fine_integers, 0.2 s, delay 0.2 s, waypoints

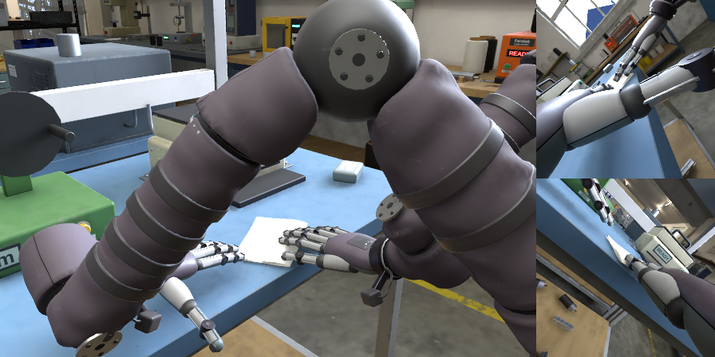R 456 232 820, 39 3 -92, 88 30 38, 32, tips 61 118 83, 27 160 109, 4 171 116, -18 161 111, -41 136 96. L 456 477 852, 23 -22 -95, -45 84 -31, 114, tips 138 6 31, 27 -159 110, 4 -171 116, -18 -161 111, -41 -133 100. Camera -102 598 1300, 85 -38 -37, -41 -91 0
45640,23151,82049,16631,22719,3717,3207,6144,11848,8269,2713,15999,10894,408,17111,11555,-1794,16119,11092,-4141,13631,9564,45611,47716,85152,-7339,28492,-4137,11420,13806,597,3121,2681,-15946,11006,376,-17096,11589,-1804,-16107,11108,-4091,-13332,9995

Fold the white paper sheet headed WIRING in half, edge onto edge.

46070,23288,80460,16462,22686,4781,1788,6156,11848,8275,2713,15365,11642,511,16513,12225,-1828,16082,11129,-4162,13535,9725,45616,47725,85150,-7460,28461,-4113,11420,13800,618,3117,2687,-15933,11022,384,-17084,11602,-1828,-16083,11129,-4159,-13536,9724
